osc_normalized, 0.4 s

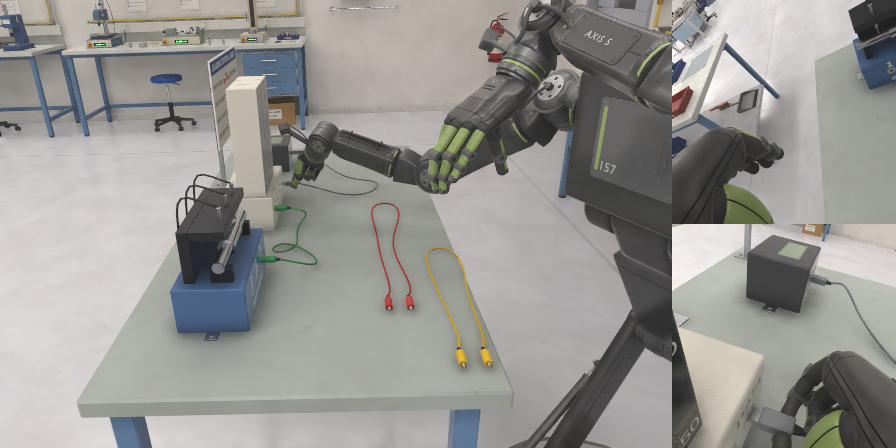R 435 -783 917, 40 -19 -90, -42 -91 0, 4, tips 17 33 106, 18 60 108, 6 45 63, -10 42 56, -22 42 51. L 427 -11 1188, 0 0 -100, -100 0 0, 96, tips 15 12 123, 21 -106 124, 4 -106 125, -13 -107 122, -28 -104 102. Base. Camera 885 579 1446, -36 -84 -41, -91 40 -3

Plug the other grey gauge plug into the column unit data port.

[0.024, -0.008, 0.003, 0.000, 0.000, 0.000, 1.00, 0.000, 0.000, 0.000, 0.000, 0.000, 0.000, 0.000, 0.000, 0.000, 0.000, 0.000, 0.000, 0.000, 0.000, 0.000, 0.000, 0.000, 0.000, 0.000, 0.000, 0.000, -1.00, 0.000, 0.000, 0.000, 0.000, 0.000, 0.000, 0.000, 0.000, 0.000, 0.000, 0.000, 0.000, 0.000, 0.000, 0.000, 0.000, 0.000, 0.000]
